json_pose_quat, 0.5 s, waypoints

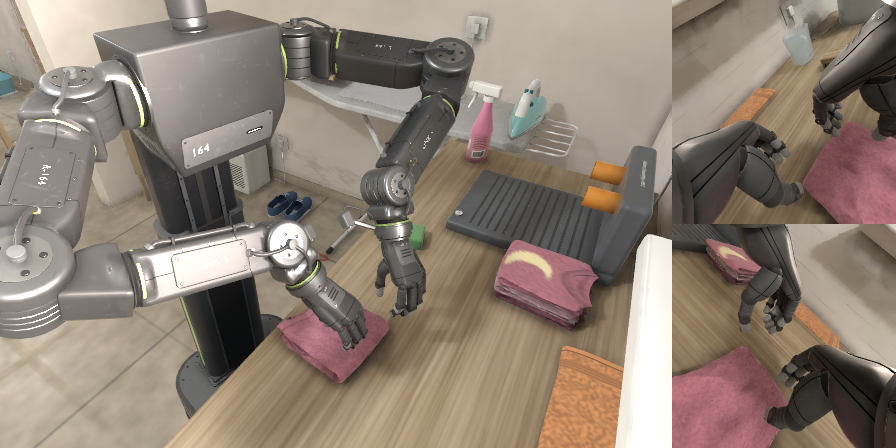R 460 -41 82, -9 6 -99, 93 37 -6, 33, tips 13 16 105, 18 62 106, 3 63 105, -11 63 102, -23 64 92. L 486 52 94, -12 -14 -98, -97 25 8, 33, tips 13 -17 104, 18 -62 105, 3 -62 105, -10 -63 102, -23 -65 92. Base. Camera 769 -354 647, -56 55 -62, 70 71 0
{"right": {"position": [0.460, -0.041, 0.082], "rotation": [0.056, -0.561, -0.826, 0.000], "gripper": 0.033, "thumb": [0.013, 0.016, 0.105], "index": [0.018, 0.062, 0.106], "middle": [0.003, 0.063, 0.105], "ring": [-0.011, 0.063, 0.102], "little": [-0.023, 0.064, 0.092]}, "left": {"position": [0.486, 0.052, 0.094], "rotation": [0.088, 0.614, -0.784, 0.018], "gripper": 0.033, "thumb": [0.013, -0.017, 0.104], "index": [0.018, -0.062, 0.105], "middle": [0.003, -0.062, 0.105], "ring": [-0.010, -0.063, 0.102], "little": [-0.023, -0.065, 0.092]}, "base": [0.000, 0.000, 0.000]}

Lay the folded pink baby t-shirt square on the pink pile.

{"right": {"position": [0.496, -0.056, 0.053], "rotation": [0.107, -0.567, -0.817, 0.018], "thumb": [0.013, 0.017, 0.105], "ring": [-0.011, 0.062, 0.102]}, "left": {"position": [0.490, 0.038, 0.053], "rotation": [0.111, 0.620, -0.776, -0.011], "thumb": [0.013, -0.016, 0.105], "index": [0.018, -0.061, 0.105], "ring": [-0.010, -0.064, 0.102]}}
